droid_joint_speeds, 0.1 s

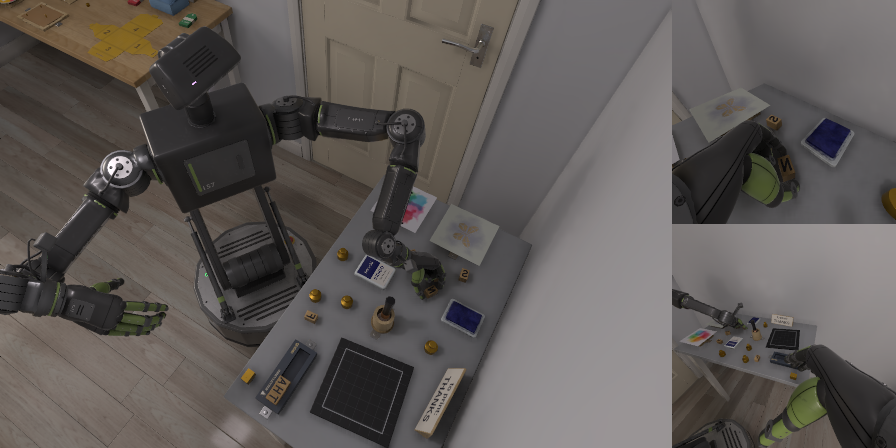R joints 67 56 -16 97 -69 101 -154, 403 -254 294, -32 51 -80, 85 53 0, 96, tips 15 -12 123, 21 106 124, 4 106 125, -13 107 122, -28 104 102. L joints 104 49 -125 100 -131 83 -16, 565 383 22, 53 3 -85, 6 -100 0, 26, tips 15 -19 124, 15 -76 126, 6 -43 74, -9 -41 66, -21 -39 60. Torso joints 303. Base. Camera 895 -55 1113, -49 23 -84, 44 90 0

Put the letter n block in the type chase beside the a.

[0.00, 0.00, 0.00, 0.00, 0.00, 0.00, 0.00, 0.00, 0.000, 0.000, 0.000, 0.000, 0.000, 0.000, 0.000, 0.000, 0.000, 0.000, 0.000, 0.000, 0.000, 0.000, 0.000, 0.00, 0.00, 0.00, 0.00, 0.00, 0.00, 0.00, 0.77, 0.001, -0.046, 0.000, 0.001, 0.055, 0.000, 0.000, 0.000, 0.000, 0.000, 0.000, 0.000, 0.000, 0.000, 0.000, 0.000, 0.000, 0.000, 0.00]
